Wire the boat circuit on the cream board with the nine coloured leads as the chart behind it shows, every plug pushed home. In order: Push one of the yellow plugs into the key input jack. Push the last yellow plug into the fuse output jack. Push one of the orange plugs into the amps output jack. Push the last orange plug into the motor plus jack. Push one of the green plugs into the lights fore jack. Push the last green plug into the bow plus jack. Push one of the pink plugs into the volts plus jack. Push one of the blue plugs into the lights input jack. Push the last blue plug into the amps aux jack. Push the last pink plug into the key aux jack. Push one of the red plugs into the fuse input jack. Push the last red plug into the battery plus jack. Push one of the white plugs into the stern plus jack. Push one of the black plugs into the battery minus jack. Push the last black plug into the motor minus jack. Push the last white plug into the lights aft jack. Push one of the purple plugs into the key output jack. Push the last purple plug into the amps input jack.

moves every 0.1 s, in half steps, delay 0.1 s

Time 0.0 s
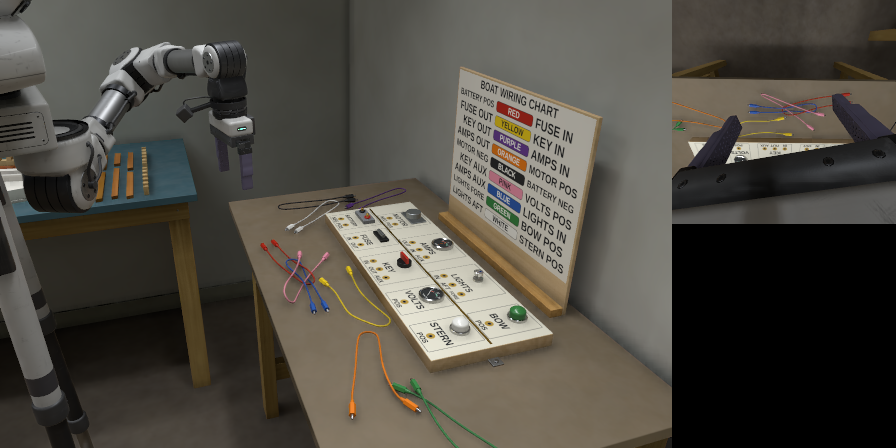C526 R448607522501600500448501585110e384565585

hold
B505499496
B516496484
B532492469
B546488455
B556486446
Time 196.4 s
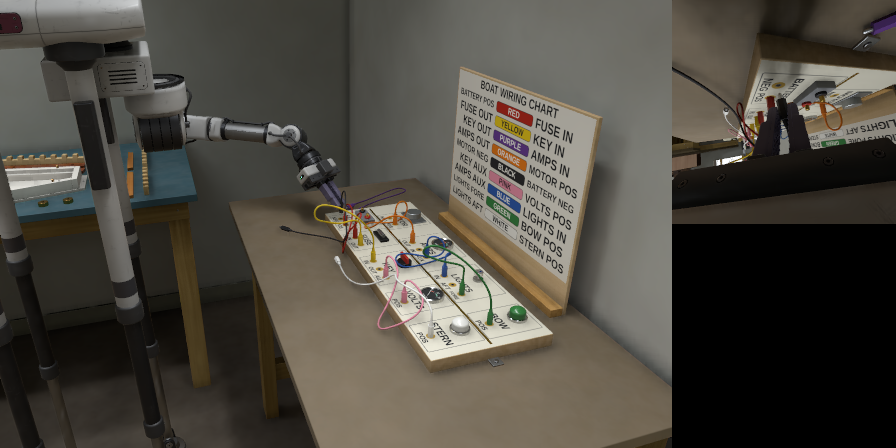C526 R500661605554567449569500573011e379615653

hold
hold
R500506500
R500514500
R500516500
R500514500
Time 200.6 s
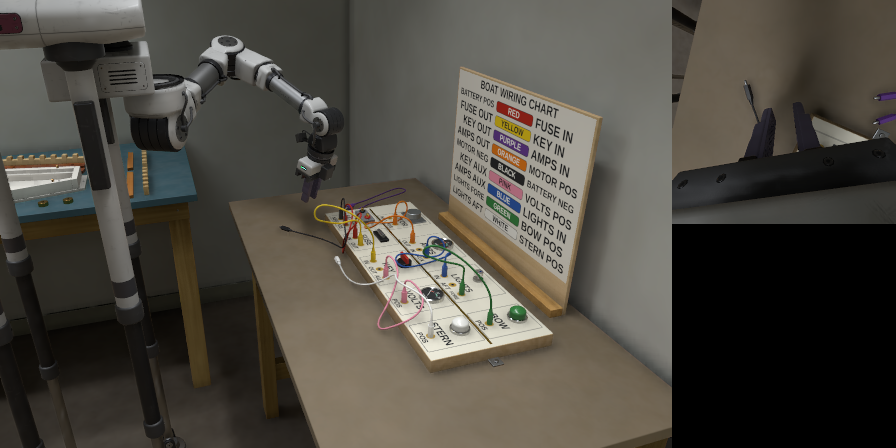C526 R477657610472593522561500580023e425568651

R456534468532496544500e617518445
R461530470526496539500e598518447
R469524476520496527500
R477520478512498517500
R486514487505500509500
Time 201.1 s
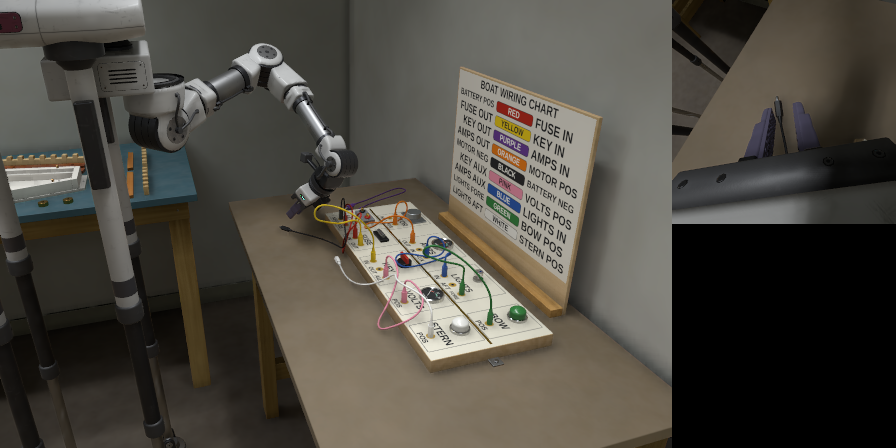C526 R467664603444572541558499582023e450572639

hold
hold
hold
R497506501
R492514503
R483524507500502500500
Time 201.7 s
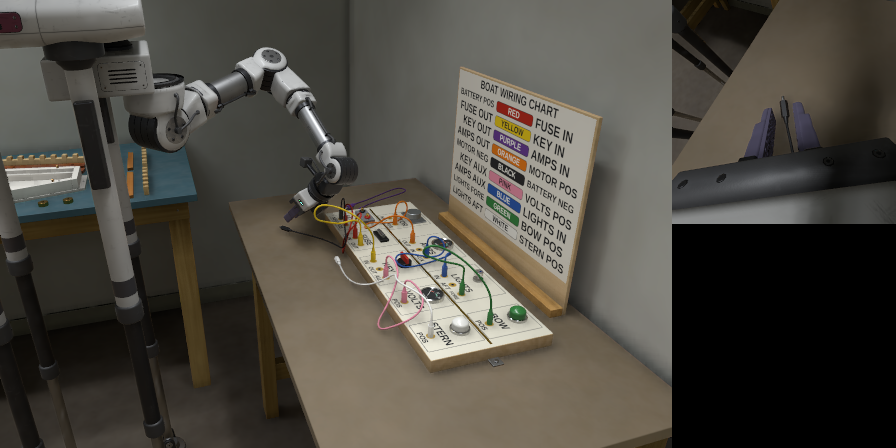C526 R466666602442570542558500581023e453574638

R480532510500504500500
R482532509500504500500
R489526504
R497520501
R500514500
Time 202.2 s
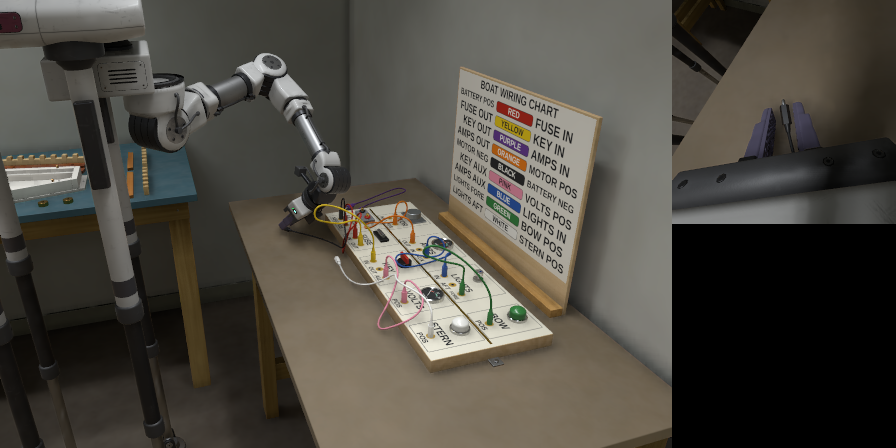C526 R462672604443570543560500580023e452578639

R502510501
R500506500
R500504500
hold
R500504500500502500477
hold
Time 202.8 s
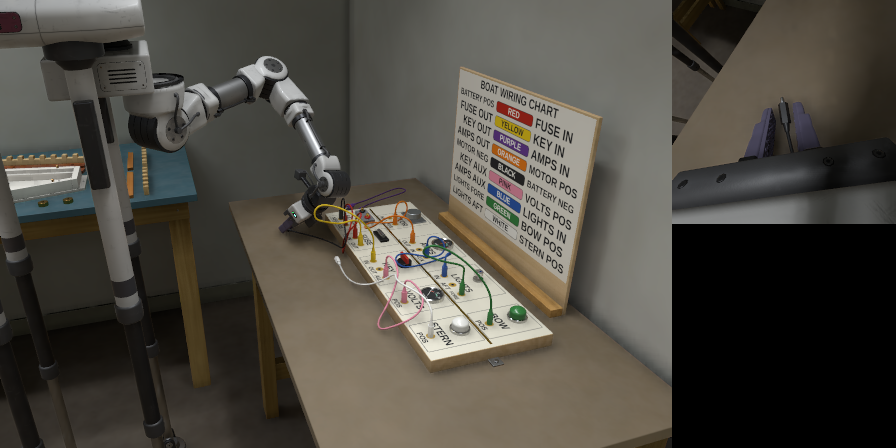C526 R462674604443570543560500580023e453580639

hold
hold
hold
hold
hold
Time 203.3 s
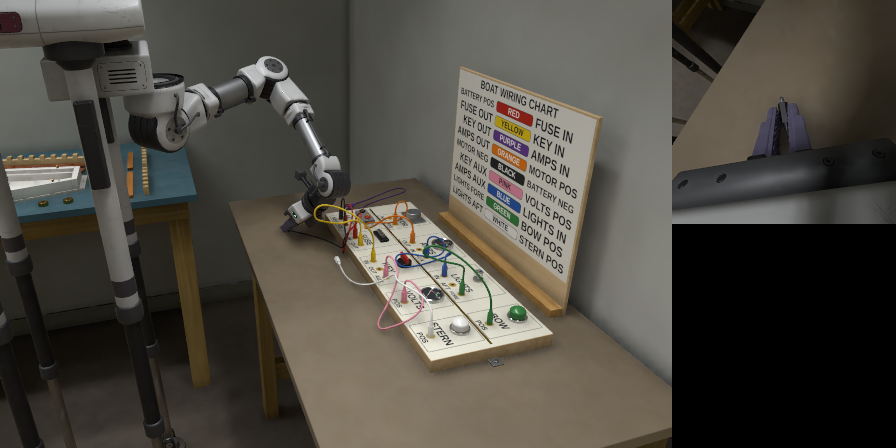C526 R462674604443570544561499580011e453580639

hold
R500490500e499484497
R503470499498500499500
R506438501495502496500
R508412502492504489500
R506400501485510480500
R506404501475516473500e401434535
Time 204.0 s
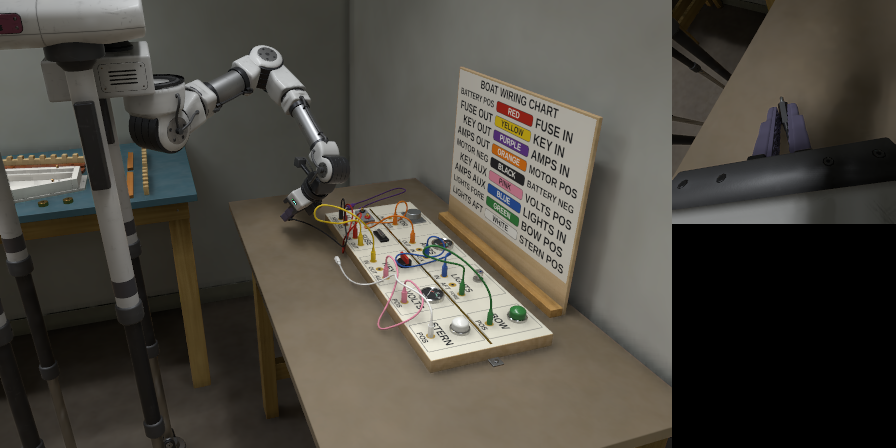C526 R463664604446573542562500579011e449571640

R521418503468520465500e382468548
R541434506461522461500
R570460507457522460500
R592480506457524460500
R608496505455524461500e448560530
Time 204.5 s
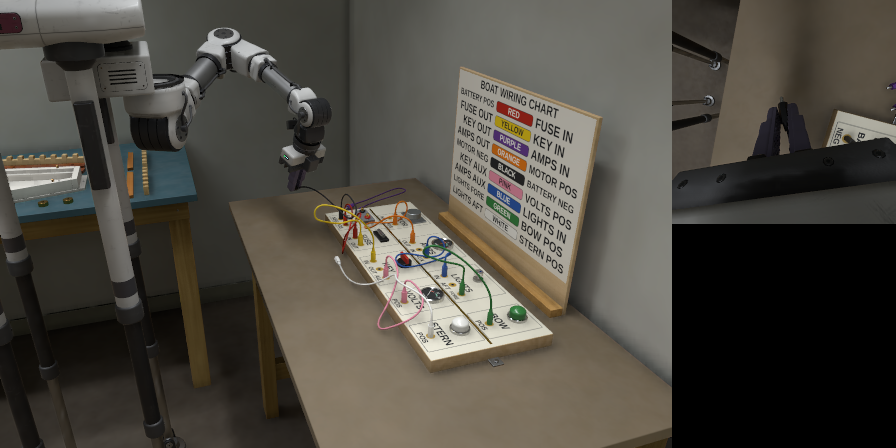C526 R471645605477594524574501568011e422563650

R615498506454524462500e463574527
R615500504450522465500e476586522
R615500504449522467500e490600517
R617500505448522469500e509606509
R617500505448524471500e524606500
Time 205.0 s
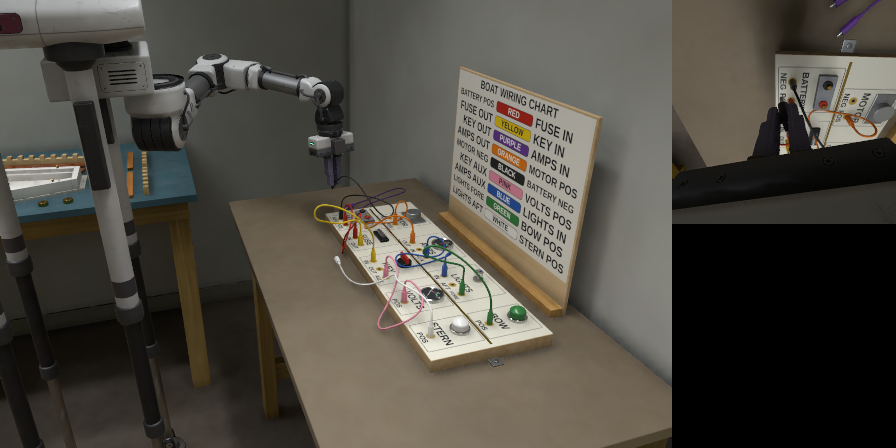C526 R499644606507599485586501551011e414582656

R616502502447522472500e541606489
R613506501448522475500e557604478
R598512500454518480500e562584472
R576530499462514486500e557574469
R549546499476508491500e541556475
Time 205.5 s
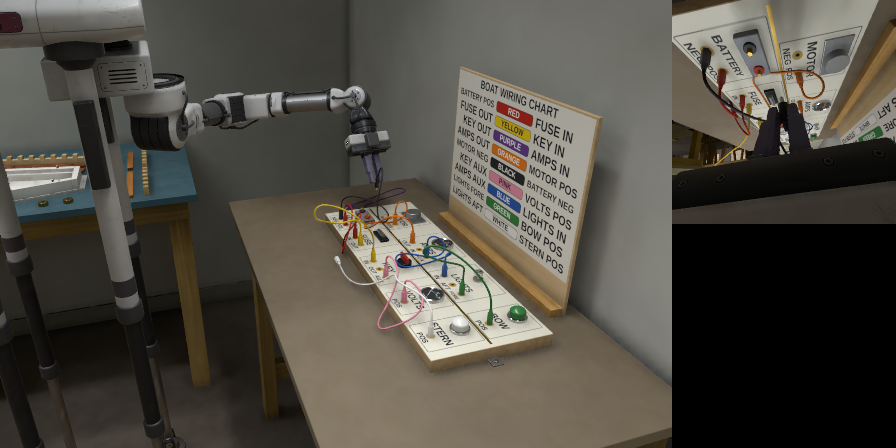C526 R526645606519580443594501533011e425606653

R526562497487504496500e520546481
R510566498496502498500
R503560499
R500544500
R498528499
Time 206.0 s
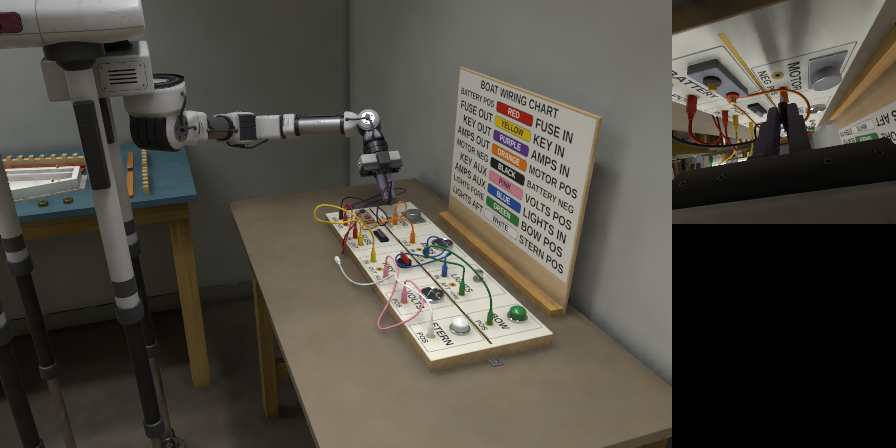C526 R533658606519571433596501528011e430618648

R498514499
hold
hold
hold
R503506499499500502500
R503512499
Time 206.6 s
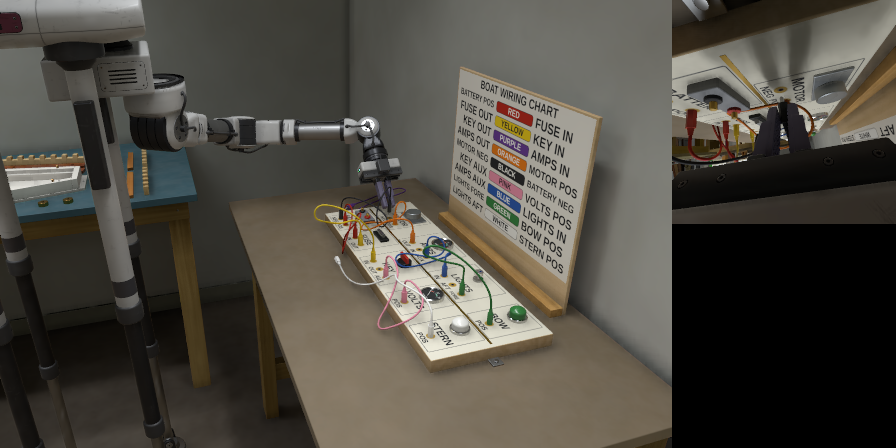C526 R532662606519571433596501529011e430620648

R501516498
R500514500
R499510502
R500508500
R500510500
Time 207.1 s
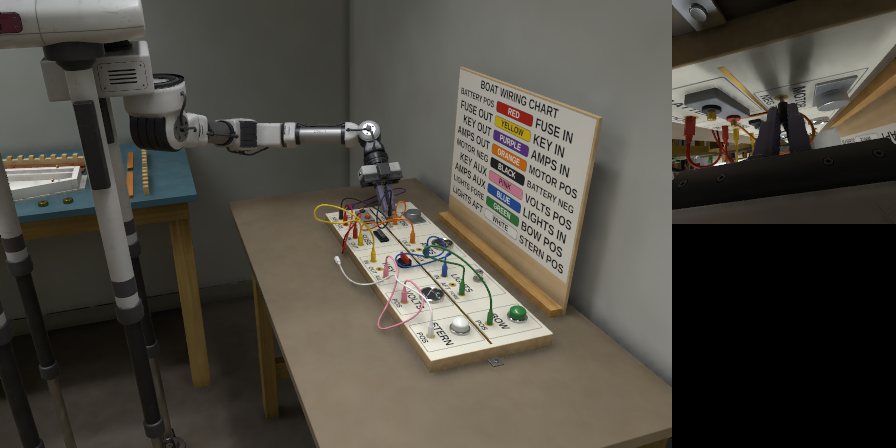C526 R533665606519571432596502529011e431621647

R500514500502500501500e502498501
R500518500e502498501
R500518500
R500514500
hold
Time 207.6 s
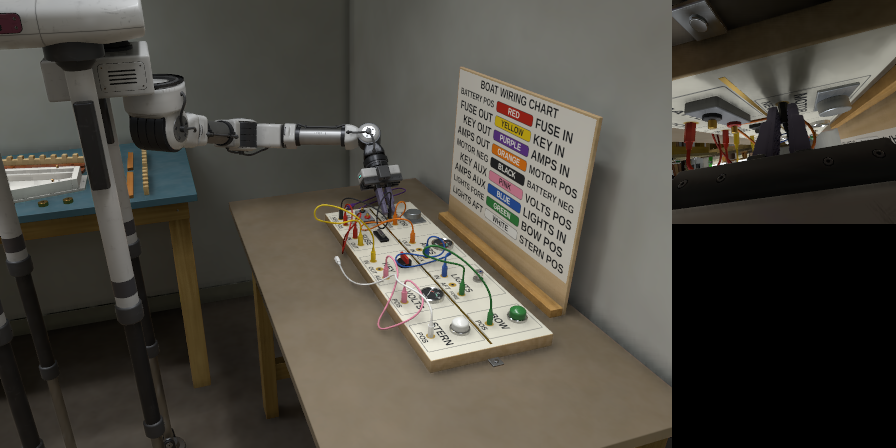C526 R533667606519571432596501529011e431621647

hold
R500508500
R500504500502500501512
R500502500
hold
hold
